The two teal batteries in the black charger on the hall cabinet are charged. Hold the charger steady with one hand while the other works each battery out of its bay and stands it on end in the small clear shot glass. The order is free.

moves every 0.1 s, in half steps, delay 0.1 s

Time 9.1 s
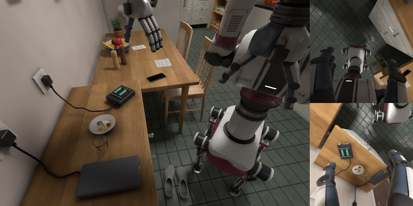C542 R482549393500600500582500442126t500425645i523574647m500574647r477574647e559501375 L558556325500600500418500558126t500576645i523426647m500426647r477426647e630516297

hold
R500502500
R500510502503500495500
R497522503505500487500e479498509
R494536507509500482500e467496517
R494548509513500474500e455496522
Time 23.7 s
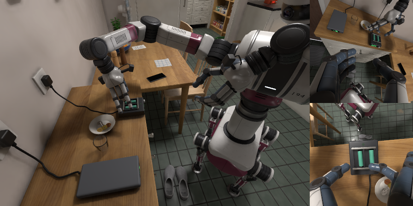C542 R461603378534594505516500401040t500466632i523603629m500523631r477603629e488552440 L530574342424564510488471595038t500536645i523480647m500480647r477480647e634528284

R494502501502498490500t500506498 L453536525493526537500t500488500
R494504501502500490500t500505500 L452536527493526535500t500487500
R493504502502500492500t500504500m500499499 L450538529493526535500t500497499i500502499m500502499r500502499
R493504502502498492500t500505499i500499501m500495498r500498502 L450536529493526537500t500491497i500506498m500506498r500506498
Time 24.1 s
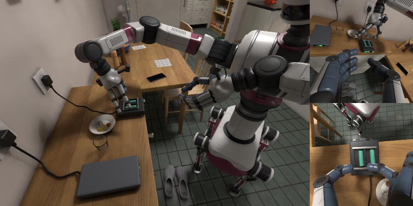C542 R460604378541591507517500401028t500474629i523603629m500520631r477603629e487552436 L520581348413544523514476596021t500523645i523484647m500484647r477484647e627541280

R495502503502498492500t500503500i500499500m500501500r500499500 L448538526493526537500t500497500i500501500m500501500r500501500
R495502503500500492500t500502499m500497499r500499501 L446538526493526537500t500491498i500503499m500503499r500503499
R495502503502500492500t500502500i500501499m500502501r500500499 L446540528493526537500t500486495i500506498m500506498r500506498
R496502501502498492500r500503497 L443542529494524533500t500501500i500499500m500499500r500499500
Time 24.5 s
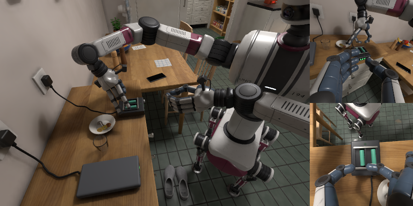C542 R459604379546589508517500402023t500477629i523601630m500518630r477600631e486552433 L509587355411522539537488592012t500517644i523487646m500487646r477487646e619564277

R496502499501498494500m500502501r500503497 L439546530495520530500t500503502i500496501m500496501r500496501
R495504503501500496500r500503498 L436548534497514522500
R495502503501500496500 L435550538i500497501m500497501r500497501
R498502501501500496500 L442544533499500504500
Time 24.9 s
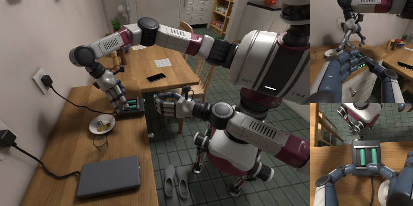C542 R458604379549587509518500402024t500478629i523603629m500519631r477601631e486552430 L496596362414508550551499586014t500517644i523485646m500485646r477485646e611587284

L455536526
L470524513
L486510505
hold
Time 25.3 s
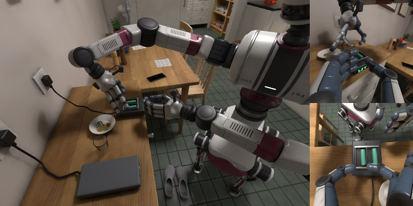C542 R458605379551586509518500402024t500478629i523603629m500520631r477602629e485552429 L488603367414507550550500586015t500518645i523485646m500485646r477485646e604594292

hold
R508516500 L484508508
R518532502500498498500 L471514516
R515538506 L466518521
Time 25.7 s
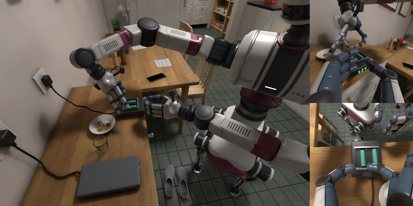C542 R460608379551586510519500402024t500478629i523603629m500520631r477602629e485553431 L485604369414507550550500586015t500518645i523485646m500485646r477485646e602596296

R508534502 L471518516
R504528501 L485520511
R500524500 L495522505
R500514500 L500516500
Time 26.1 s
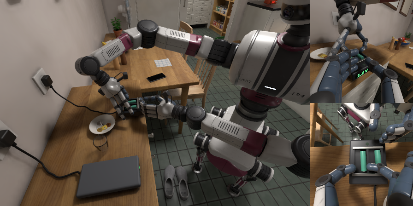C542 R461613380551585510519500402024t500478629i523603629m500519630r477602629e485555432 L481608371414507550550500586015t500518645i523485646m500485646r477485646e599598300

hold
Rm500501501
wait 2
Rt500505500m500497501
hold
